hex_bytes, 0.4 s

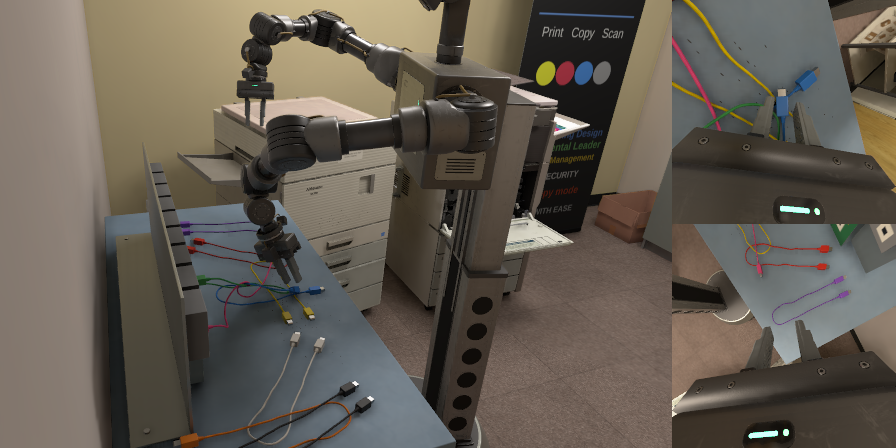R -225 441 1639, 1 94 -34, -100 0 -4, 32. L -72 742 1222, 42 90 -7, 80 -40 -44, 28. Base. Camera 789, 3 43 90, 100 -6 0

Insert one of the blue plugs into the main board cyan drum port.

800800800800800800B637748068CF804805814BF7800800800
